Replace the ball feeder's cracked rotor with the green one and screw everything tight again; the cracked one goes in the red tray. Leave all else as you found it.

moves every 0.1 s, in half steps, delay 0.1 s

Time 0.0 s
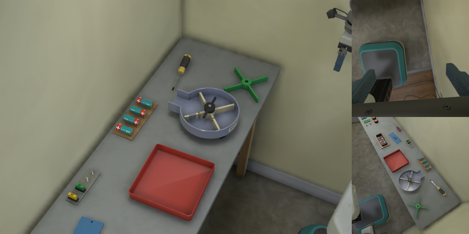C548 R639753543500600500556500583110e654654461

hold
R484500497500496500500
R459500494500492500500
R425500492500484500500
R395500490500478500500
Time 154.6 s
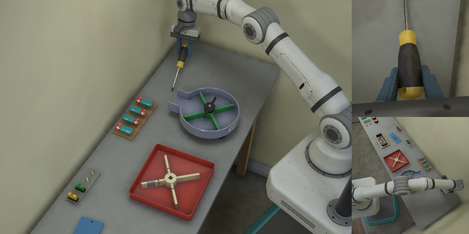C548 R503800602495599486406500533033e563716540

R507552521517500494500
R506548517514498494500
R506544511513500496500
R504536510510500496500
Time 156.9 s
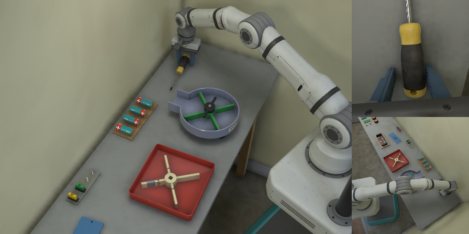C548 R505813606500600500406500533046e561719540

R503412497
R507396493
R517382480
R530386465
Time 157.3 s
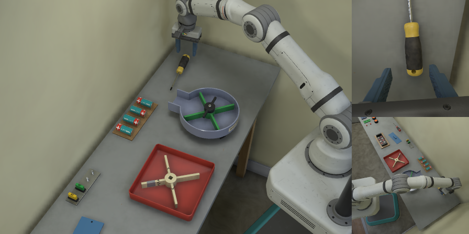C548 R506794605500600500406500533058e564707537

R541394451
R544410445
R538432454
R527452468
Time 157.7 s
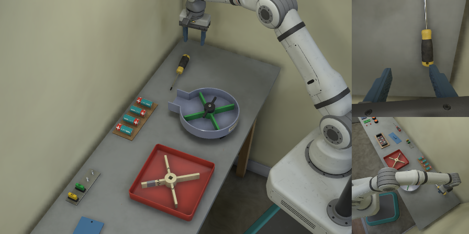C548 R514775595500600500406499533058e572687527

R513476485
hold
R501500499
hold
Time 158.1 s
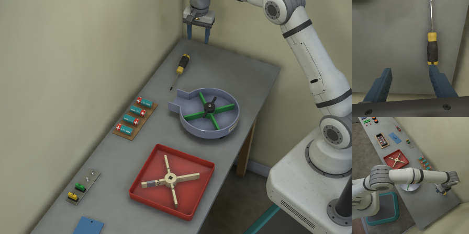C548 R516772593500600500406500533058e573684525

hold
hold
hold
hold
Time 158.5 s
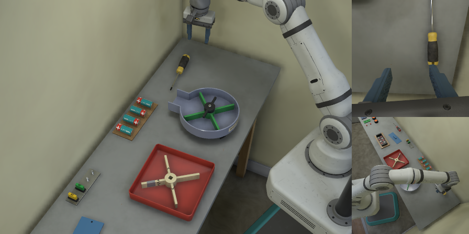C548 R516772593500600500406500533058e573684525

hold
hold
hold
hold
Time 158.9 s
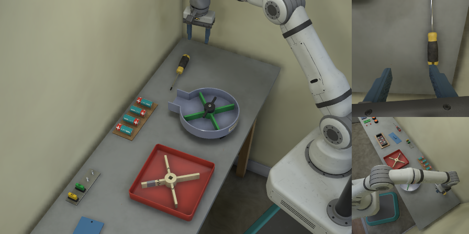C548 R516772593500600500406500533058e573684525

done
